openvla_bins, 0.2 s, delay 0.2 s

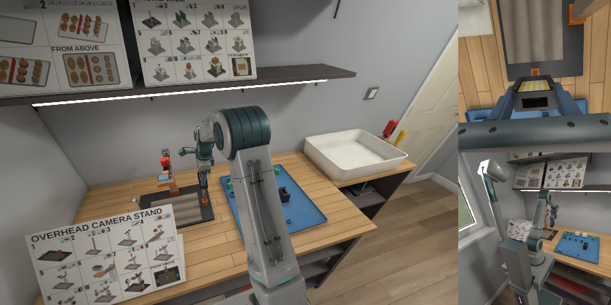R -123 116 812, -13 82 55, -28 -57 78, 58. Base. Camera 775, 0 -81 -59

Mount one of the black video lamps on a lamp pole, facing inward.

128 131 130 128 128 128 110 128 128 128
